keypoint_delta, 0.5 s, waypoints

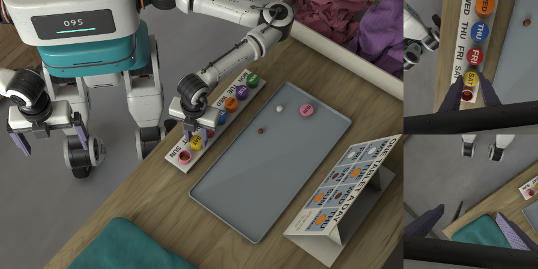R -387 1281 676, 0 100 0, 99 0 11, 128. L -58 1505 811, 0 100 0, 94 0 -34, 37. Base. Camera 1562, -3 88 48, 100 3 0

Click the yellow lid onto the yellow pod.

R500499501500500499500500500 L499499501492499502510499496 B500500500
